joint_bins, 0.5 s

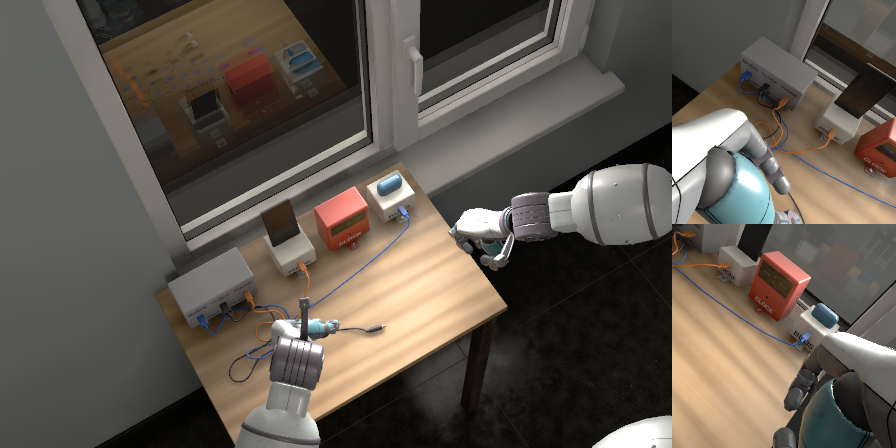R joints 133 50 -122 106 70 -43 52, 749 -192 93, -14 3 -99, 95 28 -13, 10, tips 24 37 133, 26 79 135, 9 54 93. L joints 75 48 -39 112 57 -83 108, 760 176 175, 10 -72 -69, -64 -58 51, 9, tips 21 -37 153, 24 -79 154, 9 -54 93. Torso joints 398. Base. Camera 81 417 1946, 43 -19 -88, -51 -86 -7

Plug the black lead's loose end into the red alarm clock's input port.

109 87 141 137 68 85 236 21 128 128 128 128 128 128 128 128 128 126 138 136 122 155 130 99 20 128 128 128 128 128 128 128 128 128 128 128 128 128
